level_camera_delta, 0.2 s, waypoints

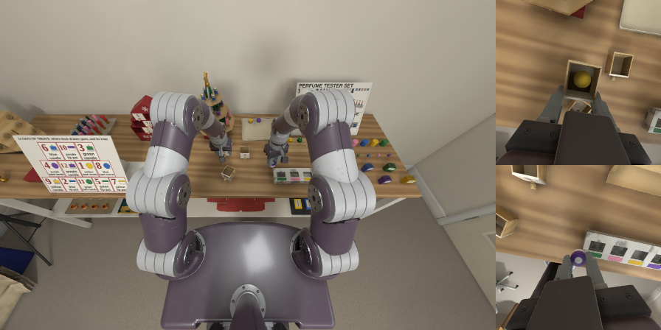R 119 653 440, -2 100 -3, 92 3 39, 28. L -121 670 508, 0 97 25, 100 0 -1, 52. Base. Head 0 57. Camera 788, 0 84 54, 100 0 0

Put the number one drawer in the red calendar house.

R444508500500483502472 L463499497500500501490 B500500500
